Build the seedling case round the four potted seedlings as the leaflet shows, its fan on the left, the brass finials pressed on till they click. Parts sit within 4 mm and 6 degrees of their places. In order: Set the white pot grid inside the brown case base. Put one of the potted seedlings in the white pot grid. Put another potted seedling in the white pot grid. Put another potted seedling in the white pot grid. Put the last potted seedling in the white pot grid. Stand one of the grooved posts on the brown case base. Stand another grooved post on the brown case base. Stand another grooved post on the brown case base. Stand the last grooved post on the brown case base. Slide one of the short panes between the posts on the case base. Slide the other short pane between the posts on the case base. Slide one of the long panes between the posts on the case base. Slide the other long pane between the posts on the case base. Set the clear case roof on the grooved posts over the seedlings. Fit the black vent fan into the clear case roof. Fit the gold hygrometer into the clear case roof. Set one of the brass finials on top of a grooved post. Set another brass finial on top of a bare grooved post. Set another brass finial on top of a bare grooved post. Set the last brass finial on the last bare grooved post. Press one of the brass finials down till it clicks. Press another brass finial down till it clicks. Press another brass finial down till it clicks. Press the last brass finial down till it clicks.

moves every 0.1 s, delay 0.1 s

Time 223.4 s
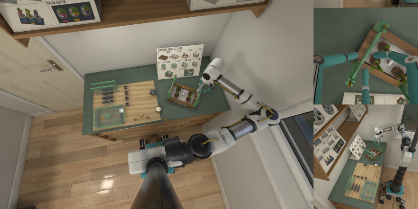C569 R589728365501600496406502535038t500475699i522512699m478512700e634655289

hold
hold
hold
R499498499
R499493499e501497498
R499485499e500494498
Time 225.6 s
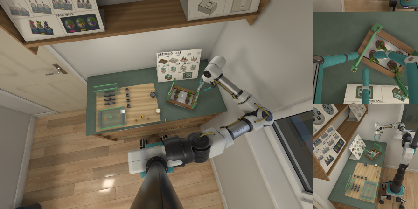C570 R586726366500600496406502535038t500475699i522512699m478512700e629663289

B500542499
B499552499
B499559500
B499562500
B500564499
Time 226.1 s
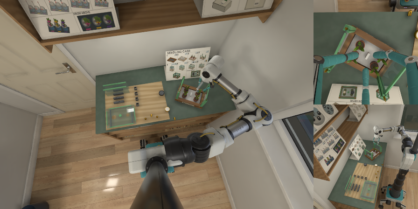C569 R585725366501600496406502534038t500475699i522512699m478512700e630663291

B500564499
B500562499
B499557500
B499550500
B500541500
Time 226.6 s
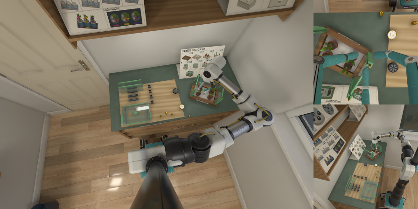C569 R589725366501600496406503535038t500475699i522512699m478512700e637663291

B500530499
B500519500
hold
hold
hold
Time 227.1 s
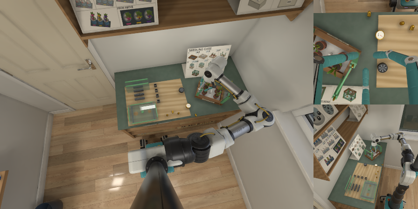C569 R592725367501600496406503535038t500475699i522512699m478512700e638663290

hold
hold
hold
hold
hold
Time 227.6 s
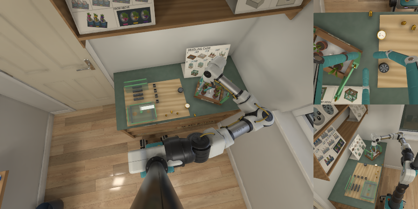C569 R588725366501600496406502535038t500475699i522512699m478512700e633663290

hold
hold
R498499499m501500500
R488500501t500502499i497499499m503498499
R475501503500501500500t500511497i487493496m514492495
